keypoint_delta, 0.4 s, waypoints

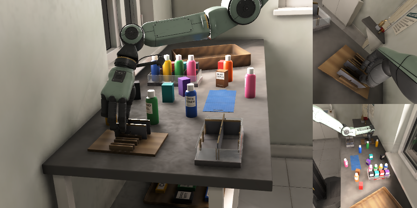R -128 431 1048, -12 99 4, -29 1 -96, 15, tips 19 39 148, 31 73 150, 8 74 150, -13 48 79. Base. Camera 482, -2 34 94, 100 6 0

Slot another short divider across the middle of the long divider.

R500500501497500489503500508t500504501i500495500m500494500r500500499
